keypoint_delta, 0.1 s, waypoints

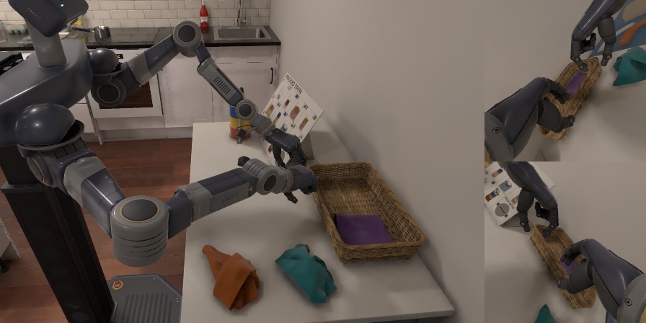R 167 603 741, 27 94 22, 70 -35 62, 32, tips 14 23 124, 24 71 125, 7 70 125, -10 41 66, -21 39 59. L 161 611 874, 29 94 -17, -80 34 49, 33, tips 15 -23 124, 24 -71 126, 6 -71 126, -10 -40 66, -22 -39 60. Base. Camera 1604, 0 55 83, 100 0 0

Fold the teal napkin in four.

R503502498495501498502499504t500500500i500500500m500500500r500500500l500500500 L503501498493501505501499499t500500500i500500500m500501500r500500500l500500500 B501500500
